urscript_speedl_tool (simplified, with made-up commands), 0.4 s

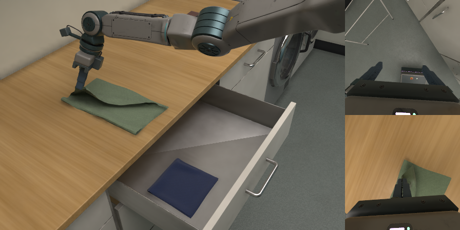R -320 583 849, -41 90 -17, 11 23 97, 2. L -225 635 -101, 0 100 0, -16 0 99, 110. Camera 1534, -3 65 76, 100 4 0

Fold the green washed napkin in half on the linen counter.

right: speedl(in_tool([0.010, 0.067, -0.046, 0.16, 0.19, 0.47]), a=5)
right: rq_move(251)
left: speedl(in_tool([0.000, 0.000, 0.000, 0.00, 0.00, 0.00]), a=5)
left: rq_move(0)
